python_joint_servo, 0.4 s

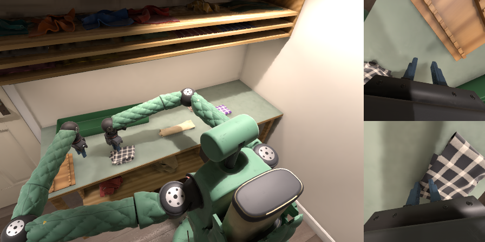R joints 101 -12 -104 77 106 -78 -34, 654 388 15, -4 -2 -100, -87 -49 5, 22. L joints 106 82 -103 108 93 -91 -29, 653 587 67, 0 0 -100, 83 56 0, 35. Torso joints 456. Base. Camera -263 420 1045, 64 -36 -68, -45 -89 4
right.servo_j([1.758, -0.203, -1.813, 1.349, 1.853, -1.362, -0.588])
right.gripper.move(0.022)
left.servo_j([1.842, 1.423, -1.797, 1.893, 1.616, -1.596, -0.508])
left.gripper.move(0.035)
torso.move(0.456)
base.move(0.000, 0.000, 0.000)

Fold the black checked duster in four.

right.servo_j([1.757, -0.205, -1.817, 1.348, 1.841, -1.352, -0.585])
right.gripper.move(0.015)
